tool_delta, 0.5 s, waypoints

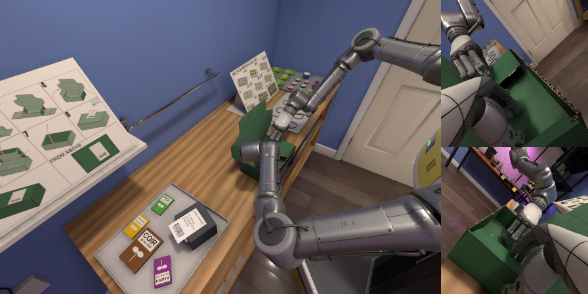R 243 699 756, -28 96 -10, -59 -25 -77, 47, tips 13 18 134, 25 83 136, 6 81 136, -11 82 131. L 158 742 625, -6 99 10, -64 4 -77, 26, tips 15 -30 134, 25 -72 135, 7 -72 135, -11 -73 131. Base. Camera 762, -4 69 72, 100 5 0

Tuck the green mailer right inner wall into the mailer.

R498492518514499499485t501510499i499493499m500496499r500493500 L502500507501501501501t500502501m500501500r500500501 B500500500
